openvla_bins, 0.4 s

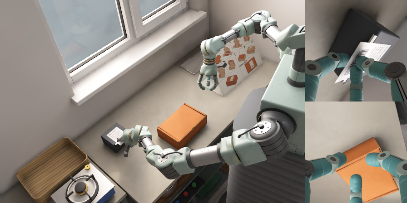R 297 -80 1584, 6 79 61, -23 61 -76, 31, tips 0 -24 147, 20 12 146, -20 11 146. L -153 200 1552, -43 20 88, -89 10 -45, 6, tips 0 8 147, 14 -9 147, -7 -4 145. Base. Camera 1291, -13 -70 -70

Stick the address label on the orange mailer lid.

128 128 128 128 128 128 55 128 128 128 128 128 128 128 128 128 124 112 116 128 128 128 0 128 127 128 127 129 128 129 128 128 128 128 128
